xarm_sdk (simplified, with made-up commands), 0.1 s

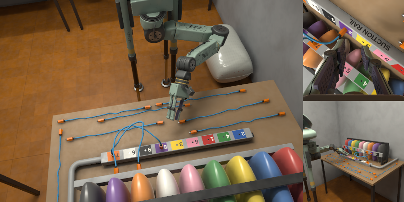R 697 14 119, 73 -36 -58, -8 80 -60, 30. Base. Camera 1200 -120 1078, -53 4 -85, 16 99 -5
arm.set_servo_cartesian([696.8, 14.1, 119.5, -133.8, 33.6, -144.4])
arm.set_gripper_position(210)
base.move(0.0, 0.0, 0.0)

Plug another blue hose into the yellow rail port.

arm.set_servo_cartesian([693.8, 31.1, 120.5, -139.4, 17.1, -137.2])
base.move(-0.1, 0.1, 0.0)
